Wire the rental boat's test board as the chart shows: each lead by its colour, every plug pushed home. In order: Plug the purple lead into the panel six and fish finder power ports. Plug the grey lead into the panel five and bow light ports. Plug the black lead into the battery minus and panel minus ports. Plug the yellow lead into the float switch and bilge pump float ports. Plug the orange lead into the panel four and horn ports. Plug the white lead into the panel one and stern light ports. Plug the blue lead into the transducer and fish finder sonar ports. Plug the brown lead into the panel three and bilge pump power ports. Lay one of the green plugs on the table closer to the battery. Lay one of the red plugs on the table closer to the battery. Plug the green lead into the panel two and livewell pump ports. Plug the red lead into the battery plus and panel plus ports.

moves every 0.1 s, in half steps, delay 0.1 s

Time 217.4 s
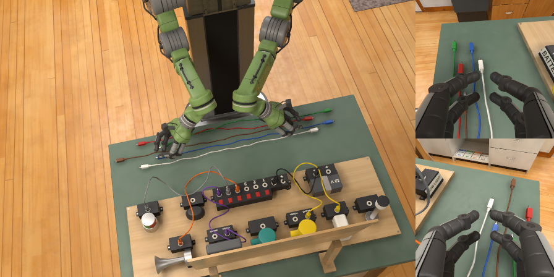C560 R432858437437570467453500589015t518485647i518516647m482516646r482484646e445820530 L550858458571571501502500400015t518515647i518485647m482484647r482516647e536812528

L565524511502488476500
R497500500499502502500 L563526509501486472500
R480508493495506509500 L553532509502486470500
R459518486493510518500 L539532507503488471500
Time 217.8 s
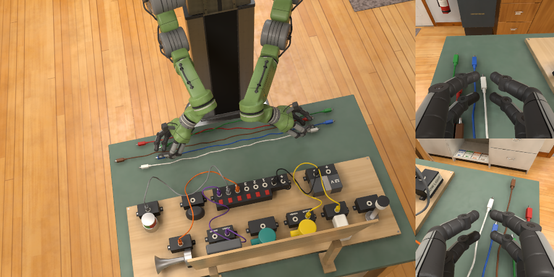C560 R431858437437570467454500589015t518485647i518516647m482516646r482484646e445820530 L563863460581558509511500401015t518515647i518485647m482484647r482516647e537816527

R450524481490514523500 L522526505502490476500
R453528484489514525500 L509518502501492483500
R461530487489516528500 L501510496501496490500
R471530491489516528500 L498502493
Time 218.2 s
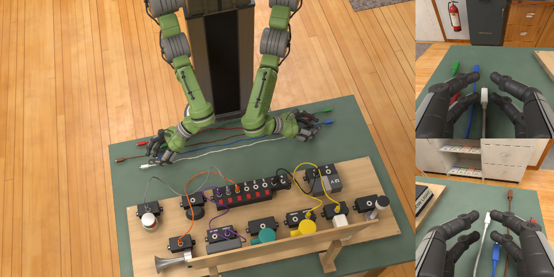C560 R421863433424558470463499593015t518485647i518516647m482516646r482484646e446824526 L569868461589542517519500402015t518515647i518485647m482484647r482516647e535818520

R484526497489512522500e507508480 L490502494e494510492
R494518500491508516500 L483502496
R499512502 L487504500
R499508502 L494506500
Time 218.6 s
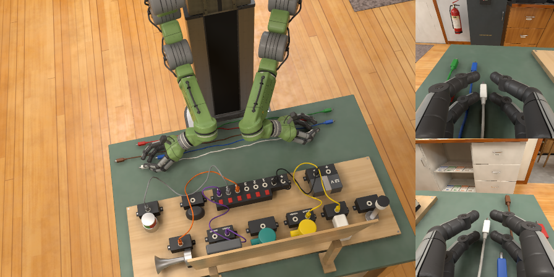C560 R417868432413542474472500596015t518485647i518516647m482516646r482484646e448826520 L567869459590540518519500402015t518515647i518485647m482484647r482516647e534820518

R499506502
hold
hold
Rt500503500i500497500m500498500r500502500 Lt500497500i500503500m500504500r500496500
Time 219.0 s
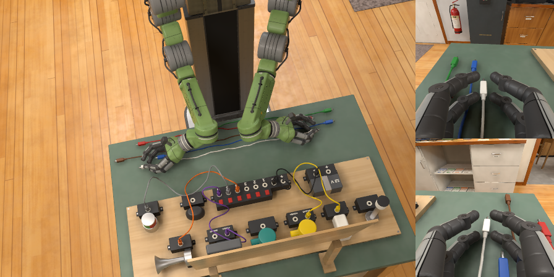C560 R417870432412541474472500596015t518485647i518516647m482516646r482484646e448826519 L566870459590540517519500402015t518515647i518485647m482484647r482516647e533820517

Rt500505500i500495500m500496500r500505500 Lt500495500i500506500m500506500r500494500
Rt500505500i500495500m500496500 Lt500495500
Rt500505500i500495500m500496500r500505500 Lt500495500i500506500m500507499r500494500
Rt500505500i500495500m500496500r500505500 Lt500495500i500506500m500508499r500494500
Rt500505500i500495500m500496500r500505500 Lt500495500i500506500m500508499r500494500
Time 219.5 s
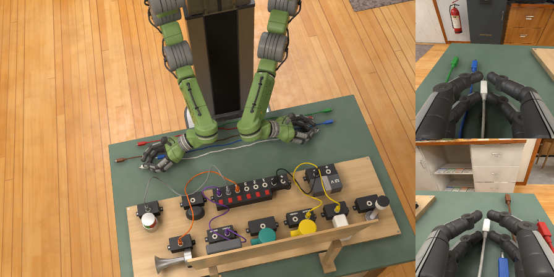C560 R416870432413541474472500596005t518490647i518511647m482512646r482489647e448827519 L566869459590541518519500402004t518510647i518490647m482487648r482510647e533820517

Rt500504500i500495500m500495500r500505500 L503502503t500495500i500506500m500502499r500499499
Rt500507496i500488494m500488495r500512494 Lt500494499i500507499
R500498503t500519489i500473483m500472484r500528483 L503502503t500497499i500504498m500505498r500496498
R503492503t500524486i500467478m500466479r500534478 L500494503t500495497i500508496m500510497r500491497
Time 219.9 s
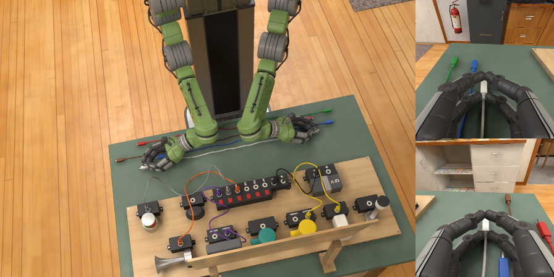C560 R417870432413541474472500596000t518494647i518507647m482510647r482492647e448826519 L566869459590541518519500402000t518506648i518494648m482488648r482509647e533820517

R506480502t500533477i500456464m500454464r500545464 L496484502m500510497
R510464503502494494500t500533476i500456462m500454463r500545462 L492466501499506507500r500491497
R512450505505488485500 L489450501497514516500t500483491i500525485m500526486r500474486
R512442505508484481500 L487442502497518521500t500472482i500540470m500541471r500459471
